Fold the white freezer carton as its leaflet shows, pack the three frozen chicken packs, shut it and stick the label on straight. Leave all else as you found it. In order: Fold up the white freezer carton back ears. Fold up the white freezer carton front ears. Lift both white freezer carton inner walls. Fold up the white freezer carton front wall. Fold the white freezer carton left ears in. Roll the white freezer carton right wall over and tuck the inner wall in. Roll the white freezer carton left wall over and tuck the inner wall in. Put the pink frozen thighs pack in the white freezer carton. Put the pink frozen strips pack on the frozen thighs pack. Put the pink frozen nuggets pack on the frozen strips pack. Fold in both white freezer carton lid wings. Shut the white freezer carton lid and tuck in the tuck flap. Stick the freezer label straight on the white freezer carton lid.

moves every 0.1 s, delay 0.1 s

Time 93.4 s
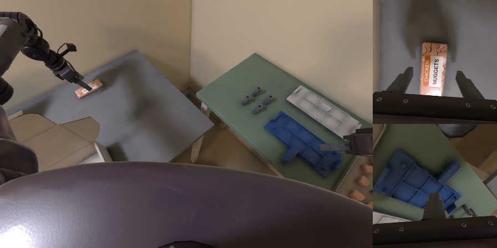C563 R608609282477593528403475503000e618543189 L375636373516598514565500424084e393553296

L499516499500500500465e505504504
L500516498
L501513498
L501508498
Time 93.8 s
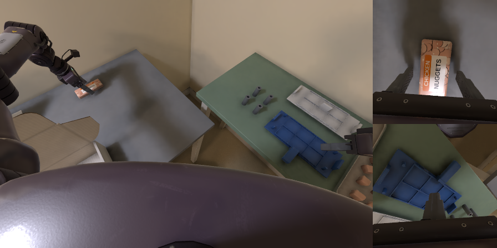C563 R608608282477593528403475503000e618543189 L375642373516598513566500425084e395554297

L501503499
hold
hold
hold
L500494499
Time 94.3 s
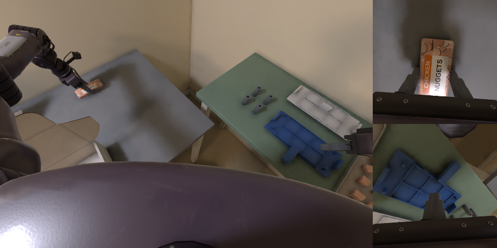C563 R608608282477593528403475503000e618543189 L375644373516598514566500425057e395555298

L500485499
L501469498e493482496
L501455498e493473494
L500448498e496470496
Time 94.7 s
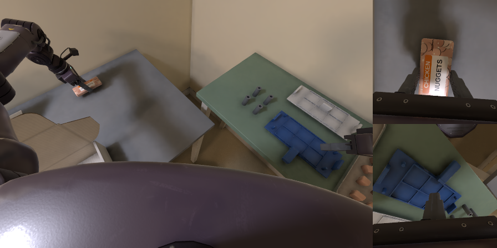C563 R608609282477593527403475503000e618543188 L375638373516598514566500425057e393552296

L501452497e501474498
L501470498e504483501
hold
hold
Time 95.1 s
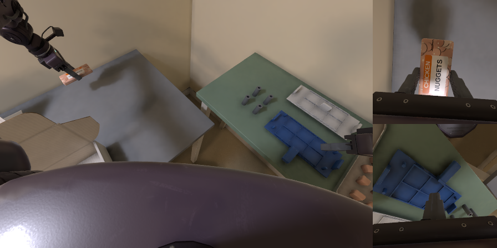C563 R608608282477593528403475503000e618543189 L375619373516598514566500425057e391540295

L500500499
hold
R501497498e501495501 L500496498
R501493499e501490502 L501492498e502493502
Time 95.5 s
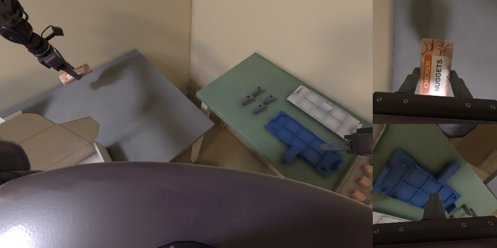C563 R608608282477593527403475503000e618543188 L375619373516598513566500425057e392540294

R500488499e502486502 L501487498e503489502
R500483499e502483502 L501482499e503484502
R500479499e501480502 L500478499e503480502
R500477499e502482502 L501475499e503480502
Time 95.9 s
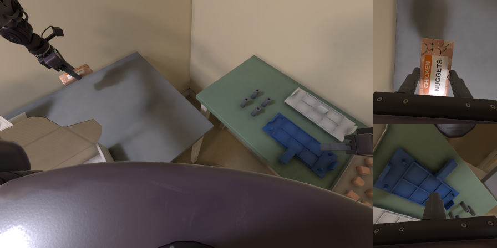C563 R608608282477593528403475503000e618542188 L375619373516598513566500425057e392540294

R500477499e502482503 L501476498e502481502
R501478499e502479502 L500477498e502480503
R501478499e502478502 L500477498e503478503
R500478499e501478502 L501478498e502478502
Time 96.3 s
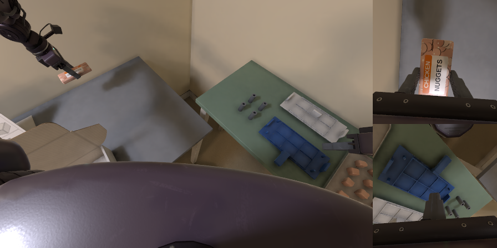C563 R608607282477593528403475503000e618542189 L375617373516598514566500425057e392540294

R500478499e501479502 L501478499e502479502
R500482498e501481502 L500481499e502482503
R500480499e502480502 L500478499e503481503
R500479499e502479503 L501478498e502480502
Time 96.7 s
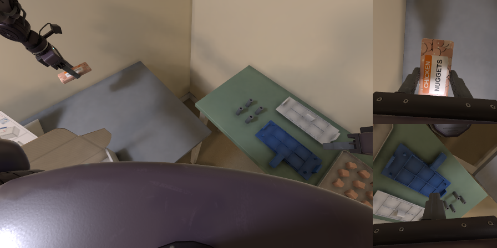C563 R608607282477593527403475503000e618542188 L375617373516598513566500425057e392539294

R500479499e502479502 L501477498e502479502
R501478499e501478502 L500478498e502479502
R501481498e501481502 L500481498e503482502
R500483498e502484502 L501482499e502484503
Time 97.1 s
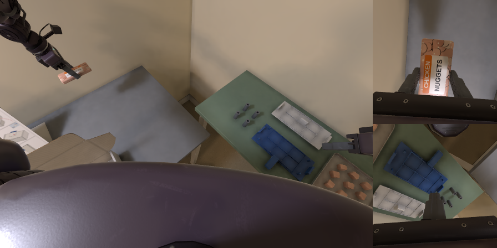C563 R608606282477593528403475503000e618542188 L375617373516598513566500425057e392539294

R500481499e502481503 L501480498e502482503
R500479499e502478503 L501477498e502479502
R500478499e502477503 L500477498e502478502
R500477499e502477503 L500477498e503478503
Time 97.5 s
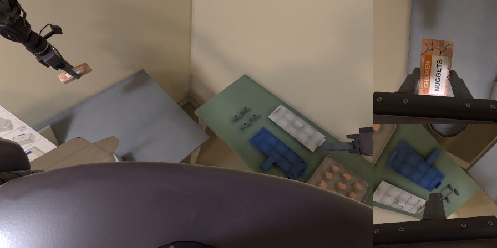C563 R608607282477593527403475503000e618542188 L375618373516598513566500425057e392540294

R501477498e502477502 L501476498e503478503
R501478498e501478502 L501476498e502478502
R500479499e502478502 L501478498e502479502
R500483499e502478503 L501482498e502481503
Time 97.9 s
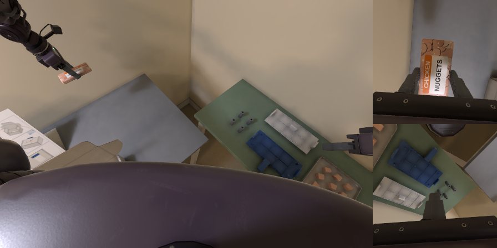C563 R608607282477593527403475503000e618542188 L375618373516598513566500425057e392540294

R500488499e502482503 L501487498e503485502
R500492499e501490502 L500492498e503492503
Le503497502
hold
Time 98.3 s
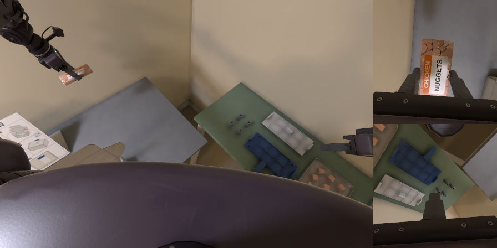C563 R608609282477593527403475503000e618542188 L375619373516598513566500425057e392540294

hold
R501499498
hold
L506500497500501500500
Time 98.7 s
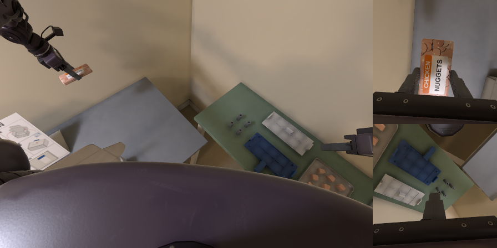C563 R608608282477593527403475503000e618542188 L375619372516598513566500425057e391540294

L522505493500504500500
L539509489500506500500
L548511486501508499500
L553512485501509499500
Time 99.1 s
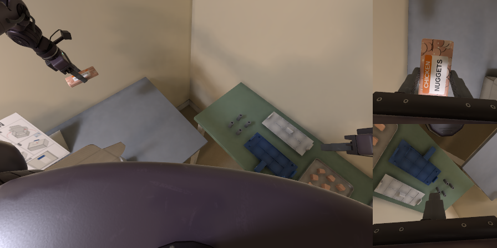C563 R608608281477593527403475503000e618542188 L384622370516598512562500421057e387540289

L556514484500510500500
L558515484500510500500
L558516484500510499500
L558515484500510499500
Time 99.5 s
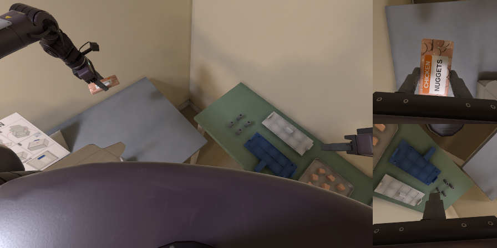C563 R608608282477593528403475503000e618542189 L408628364518598511550501413057e384543285

L558515484500510500500
L557515483500510500500e512503515
L557515484500510499500e515502518
L557515484500510499500e517503520
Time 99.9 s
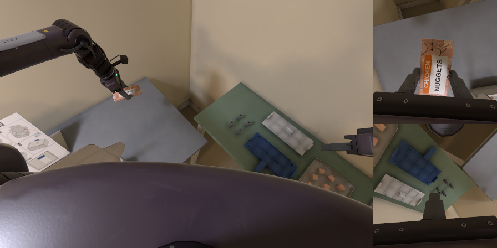C563 R608608282477593527403475503000e618542188 L433636357519598508536500407057e386545289

L557515484500510500500
L556516483500509500500
L557515484500509499500
L556515484500510500500
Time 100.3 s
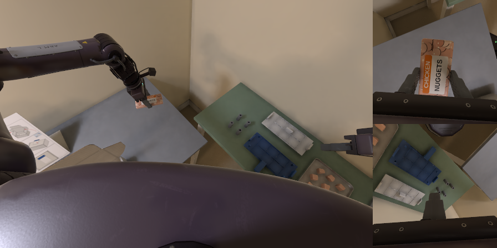C563 R608608282477593527403475503000e618542188 L458643350520598505522500402057e395547298

L556515484501510500500
R499499499 L556515484500510499500
L555515484500510499500
L553514485500510500500e545509518
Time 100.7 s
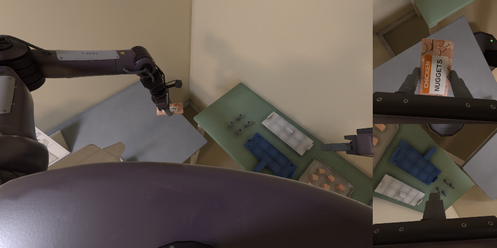C563 R608608282477593527403475503000e618542188 L483651344521598501507500400057e410552308

L550513486501509500500e545508515
L544512487501507500500
L531508490500505499500
L518503494500504499500
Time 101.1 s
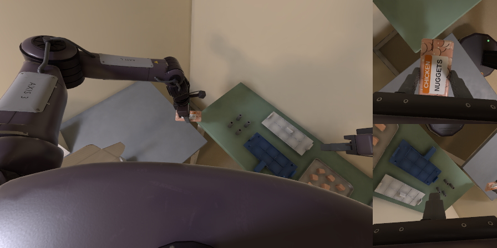C563 R608608282477593527403475503000e617542188 L505657337520598499493500400057e428556315

L506501497
hold
hold
hold
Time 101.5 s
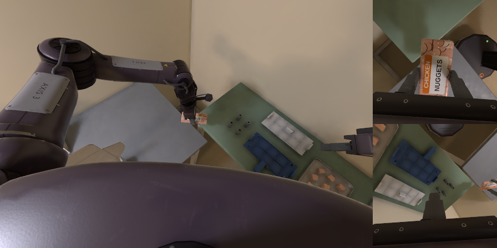C563 R608608282477593528403475503000e617542188 L510658336521598498490500401057e432558315

hold
hold
hold
R497499499
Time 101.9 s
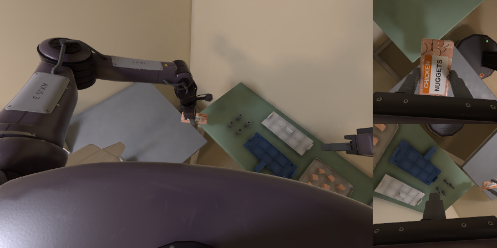C563 R608608282477593528403475503000e617542188 L511658336521598498490500401057e432558315

hold
hold
hold
B499501501
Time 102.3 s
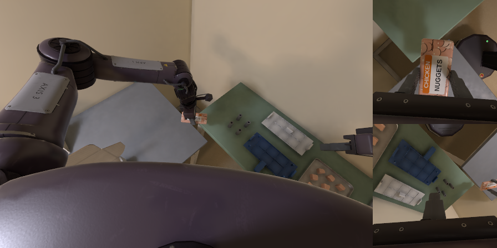C563 R607608282477593527403475503000e617542188 L510658336521598498490500401057e432557315

B496503508
R499499498 L498499499 B489506519
B482510531
B476514542
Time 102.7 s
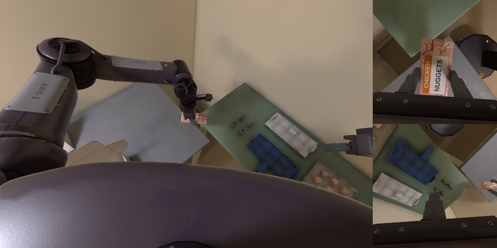C563 R607609281476593527403475503000e616542186 L510659336521598498490500401057e433557316

B470517552
B465520561
B461522568
B458523573
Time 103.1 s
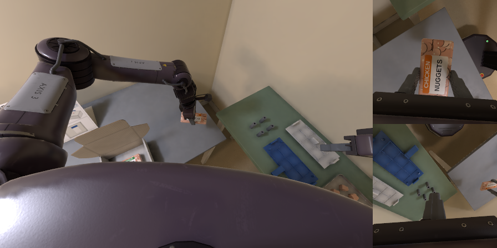C563 R607608281477593528403475503000e618542186 L510658336521598498490500401057e436557318

B457523575
B456523576
B456523576
B458522573
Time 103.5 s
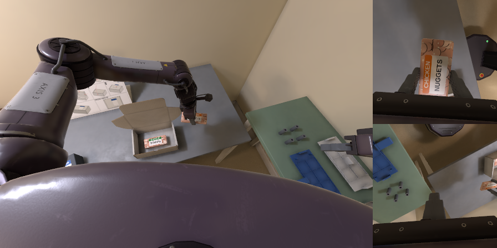C563 R608608281477593527403475503000e618542186 L511658336521598498490500401057e437557319

B461521569
B464520562
R500500500 B469518554
B475514545
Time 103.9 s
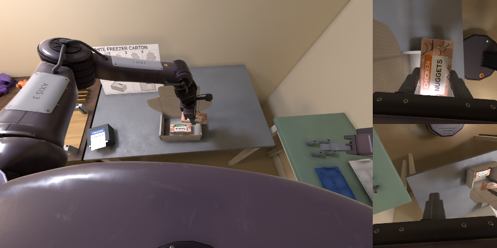C563 R608608282477593527403475503000e619542188 L511658336521598498490500401057e436558318

B481511535
L501499500 B487507523
B494504511
hold
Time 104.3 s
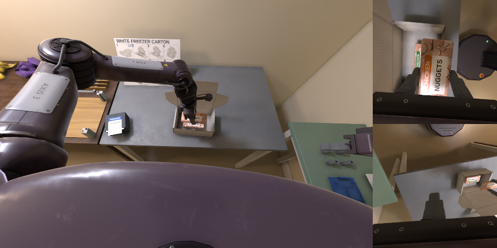C563 R608608282477593528403475503000e619542189 L511658337521598498490500401057e434558317

hold
hold
hold
hold
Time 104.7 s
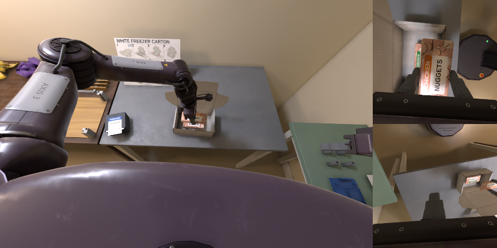C563 R607609282477593527403475503000e617542188 L510658336521598498490500401057e432557315

L498493498
L499487499
R500500500 L500481501
L500481504
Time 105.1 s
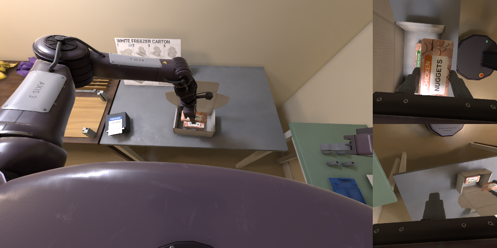C563 R608608282477593528403475503000e618542188 L511655337521598498490500401057e432556315

L500503510
L501529515
L501545518
L501549519
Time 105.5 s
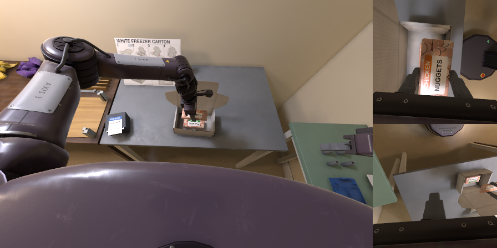C563 R608609282477593528403475503000e617542189 L511660342521598498490500401057e435557316

L501546515
L500541510
L499539504
L499539500
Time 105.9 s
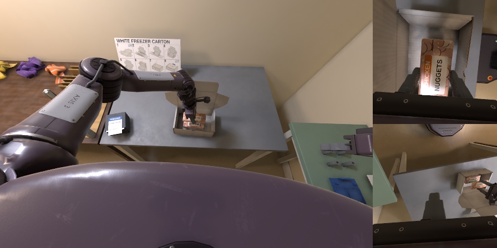C563 R608609282477593527403475503000e617542188 L512680348521598498490500401057e445569314

L499530499
L499519499500500500521
L499508499
L499502499
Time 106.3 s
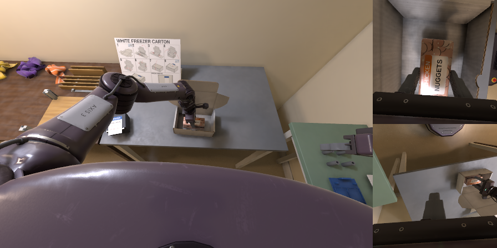C563 R608609282477593528403475503000e617542188 L512692348521598497490500401057e452577310

hold
hold
hold
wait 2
R483501511501499501500e507493511 L499489499
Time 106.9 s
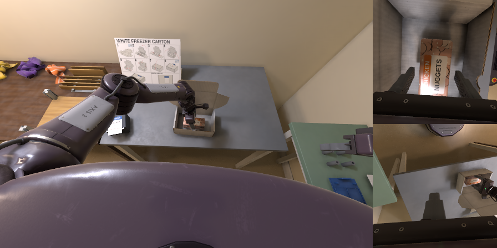C563 R608609282477593528403475503000e617542188 L512692348521598498490500401078e453578310

R467503525503499502500e513495522 L498476499501499500460
R459505531503499503500 L493463499500496499460
R458504533503499504500 L486456497499491497460
R459504531504498503500 L473458494499481493465
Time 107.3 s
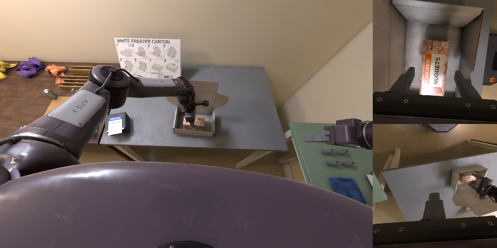C563 R596610291474592530404472501000e622541196 L511683348521598499492500400071e446572313

R461504529504498503500 L461463491499471489500
R462503527503499503500 L455466490497464485500
R463502527503499503500 L454468491496462483500
R465503527504499503500 L457471493494462481500
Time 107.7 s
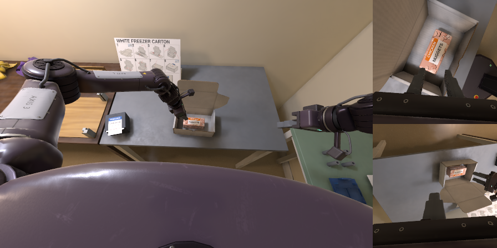C563 R580612304468589533406467497000e628544212 L497666345535593508531496405036e414566308

R466504528504499503500 L462473496492462479500
R466504528503499503500 L468477500489464477500
R465504528503499503500 L475481504487466475500
R465504528504499503500 L482485508484468474500
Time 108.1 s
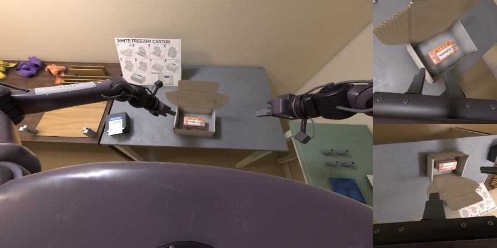C563 R565614317464586537407463494000e632549230 L481654344553582523572470438036e388565288

R465504527503498503500 L488488511482470475500e488500482
R465504527503498503500e491508543 L494491515478472476500
R466503527503499503500e489507541 L499493518474475477500
R466503527504499503500e486512538 L503496519470478479500
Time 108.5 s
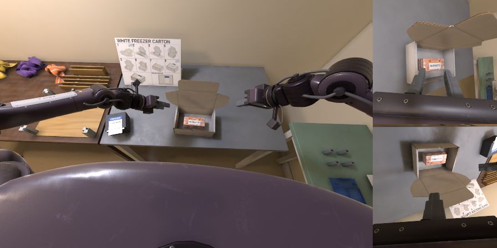C563 R549616330459582539409459490000e629554249 L475648349569566530572431488036e382566279

R466504527504499503500e483513537 L505497521467479482500
R466504527503499503500e482511536 L505498522464481486500
R466503527503499503500e480510535 L504498521462482490500
R465503527503499503500 L503498521461483494500
